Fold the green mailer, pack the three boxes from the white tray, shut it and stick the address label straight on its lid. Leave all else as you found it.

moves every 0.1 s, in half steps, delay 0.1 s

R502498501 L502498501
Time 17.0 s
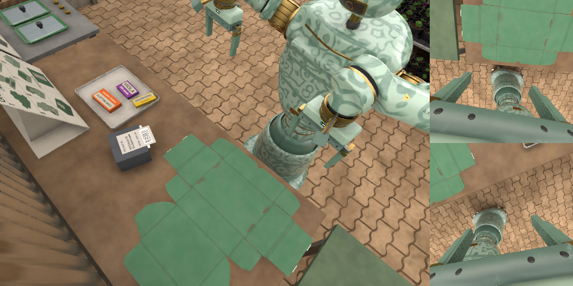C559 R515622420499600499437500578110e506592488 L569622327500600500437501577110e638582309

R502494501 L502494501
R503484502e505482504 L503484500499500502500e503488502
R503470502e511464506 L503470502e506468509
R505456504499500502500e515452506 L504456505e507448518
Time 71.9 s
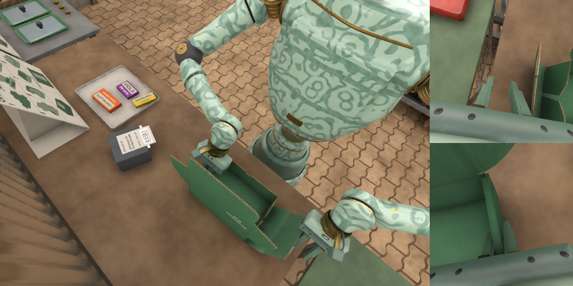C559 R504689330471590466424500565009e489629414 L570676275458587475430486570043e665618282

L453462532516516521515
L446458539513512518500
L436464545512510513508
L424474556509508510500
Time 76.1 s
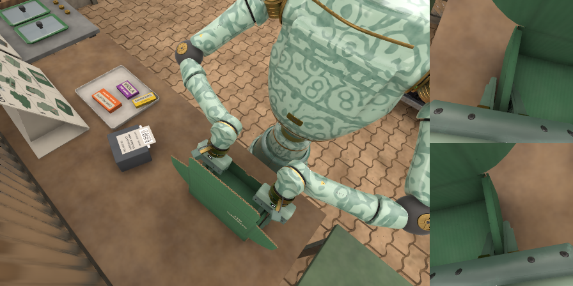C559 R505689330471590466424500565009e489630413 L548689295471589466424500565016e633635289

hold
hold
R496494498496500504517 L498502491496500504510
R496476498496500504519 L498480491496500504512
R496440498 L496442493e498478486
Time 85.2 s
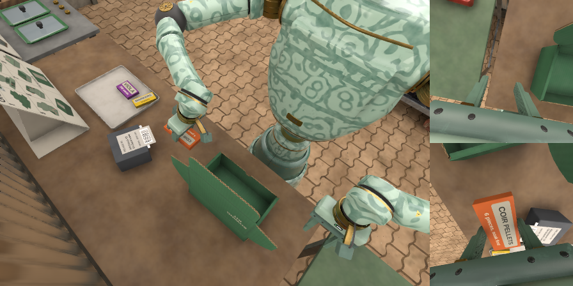C559 R490658354481597516435499424057e477603417 L578657281488598487426500567050e656612277

R601502415
R596506415
R590510415
R584518417
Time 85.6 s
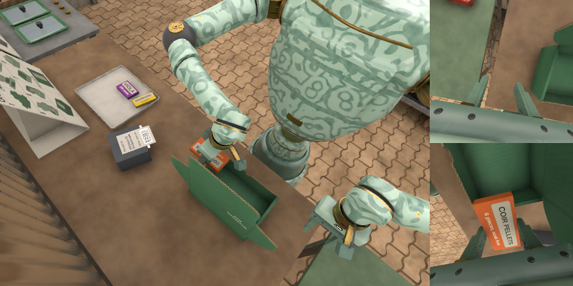C559 R513660334481597516435500424057e489602388 L578657281488598487426500567050e656612277

R567540428e568538429
R549562441
R527580464
R511588485
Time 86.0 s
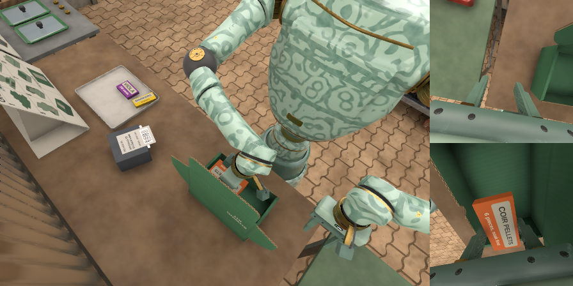C559 R524669321481597516434500424057e500608377 L578657281488598487426500567050e656612277

R502580496
R497566500
R499550501
R499536501
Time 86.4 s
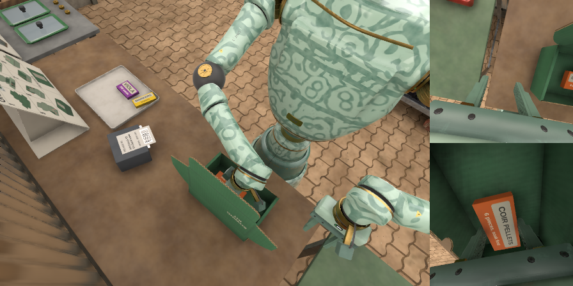C559 R525686320482597516434500424057e507620377 L578657281488598487426500568050e656612277

R499522501
R499512501500500500516
hold
hold
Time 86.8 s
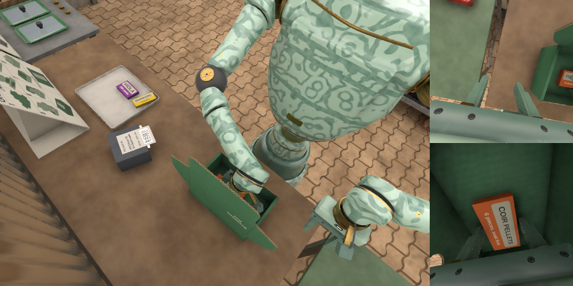C559 R525690320482597516435500424073e508621377 L578657281488598487426500568050e656612277

hold
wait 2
R500462503
R500424503
R495406507
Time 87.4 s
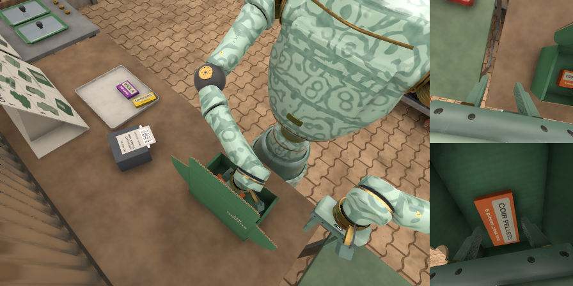C559 R525684320482597516435500424073e507620377 L578657281488598487426500568050e656612277

R491404514
R476408533499500499500
R460420551497500494497
R440446568493500490500
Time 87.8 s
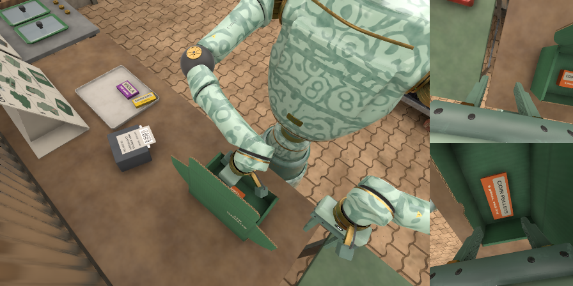C559 R521665325482597514435499424073e498608379 L578657281488598487426500568050e656612277

R426468579489502485500e426500612
R419484586487502482500
R414490587487502482497
R411494590489502485500
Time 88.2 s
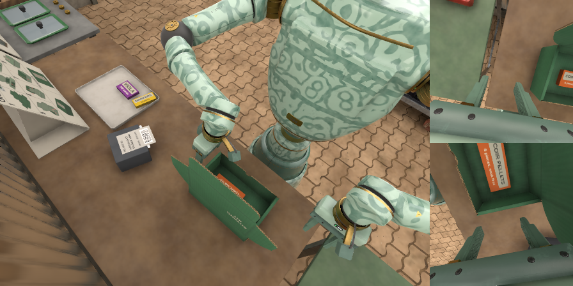C559 R506659341493600505434499424067e483606401 L578657281488598487426500568050e656612277

R411494592492502488500
R411496595496504493500
R410498597
R410500597500504500500
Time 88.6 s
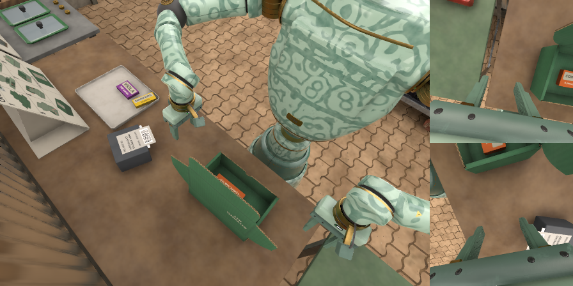C559 R486658361500600500433500426067e477606430 L578657281488598487426500568050e656612277

R410500597500504500500
R410500597500504500500
R411500595
R412500594501504501500
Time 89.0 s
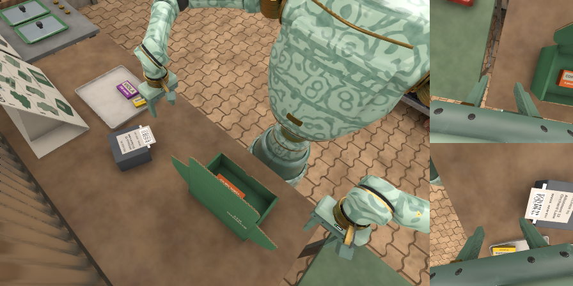C559 R467658381500600499431500428067e478602451 L578657281488598487426500568050e656612277

R414500593501504501500
R414500590500504500500
R416504588500504500500
R420508584
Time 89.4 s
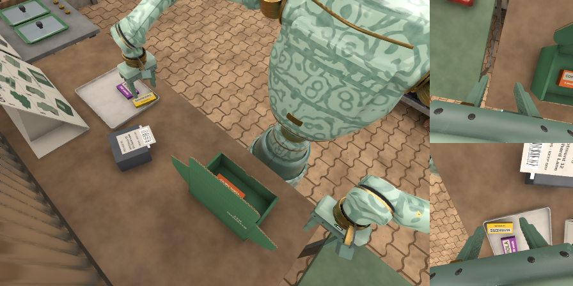C559 R448658401501600499429500429067e482597464 L578657281488598487426500568050e656612277

R426512582501502501500
R429516576
R433520572501502501500
R436522567
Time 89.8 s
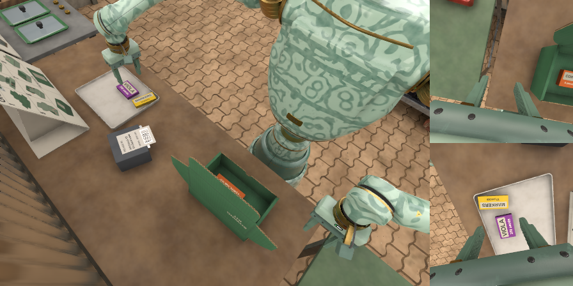C559 R432662418501600500428500430067e484596468 L578657281488598487426500568050e656612277

R444522560
R467514535
R490504509
hold
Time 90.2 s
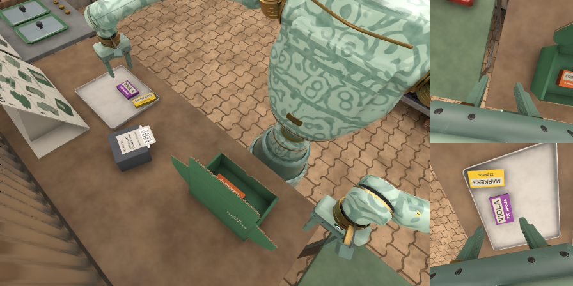C559 R423665428501600500428500431067e483598466 L578657281488598487426500568050e656612277

hold
R501500499500502500500
R500500500
R500514500
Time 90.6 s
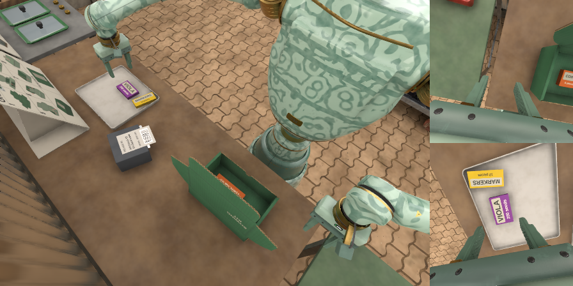C559 R423665428500600500427500431067e483598466 L578657281488598487426500568050e656612277

R500540500
R500562500500498500500
R500572500
R500570500
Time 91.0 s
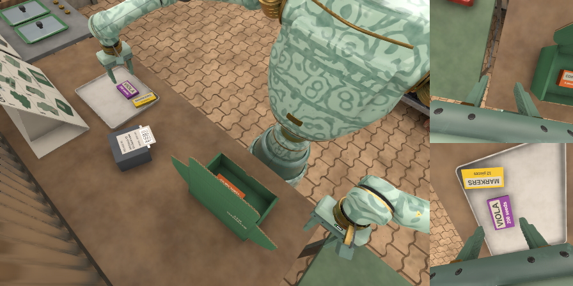C559 R422675428501600500428500431067e483601464 L578657281488598487426500568050e656612277

R501562499
R501550501
R501536501
R500524500500500503497
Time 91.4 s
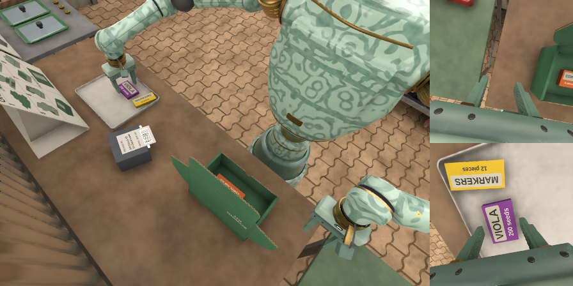C559 R423687428501600500428501431067e483607460 L578657281488598487426500568050e656612277

R500514500
hold
R500502500500500500497
hold
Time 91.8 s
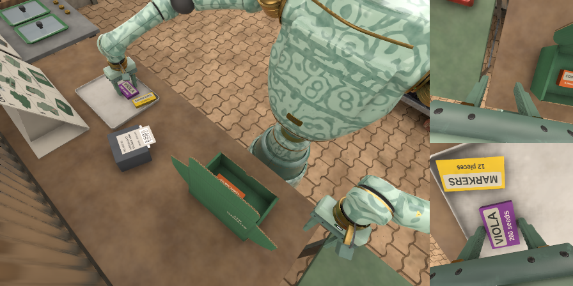C559 R422690428500600500428500431061e483609459 L578657281488598487426500568050e656612277

R500500500500500500497
hold
R501498501500500500497
hold
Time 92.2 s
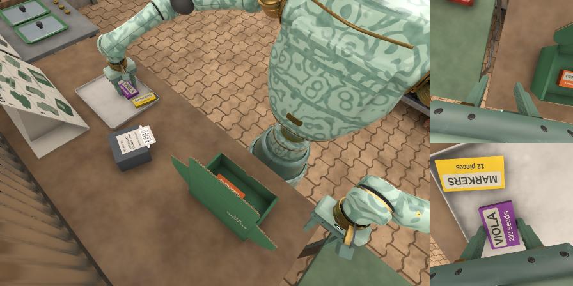C559 R422690428500600500428500431055e483609459 L578657281488598487426500568050e656612277

R500498500500500500497
R500492500
R500480500
R501464501
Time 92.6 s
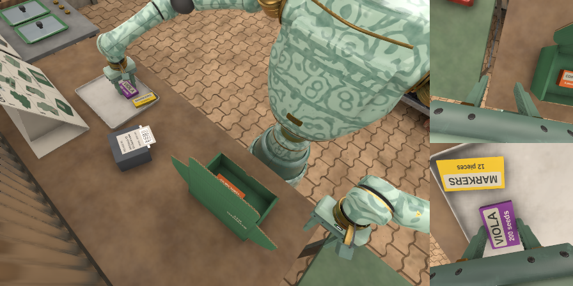C559 R422689428500600500428500431054e483609459 L578657281488598487426500568050e656612277

R503446500
R501450501
R500472500
hold
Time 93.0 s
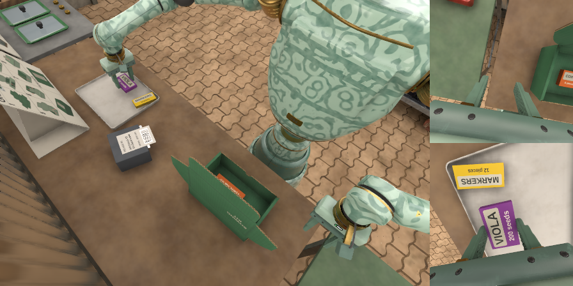C559 R422680428499600500428500431054e483604463 L578657281488598487426500568050e656612277

hold
hold
hold
R521476478
R541454456
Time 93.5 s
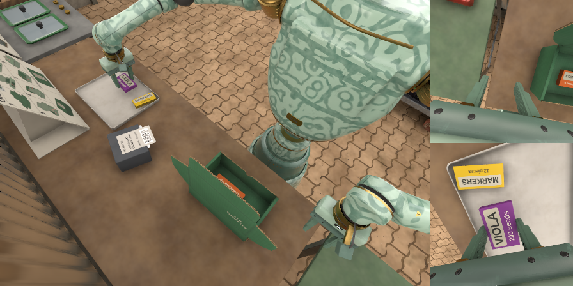C559 R422680428500600500428500431054e483604463 L578657281488598487426500568050e656612277

R553440446500498500500
R559440440
R567448431499498499500
R571458424
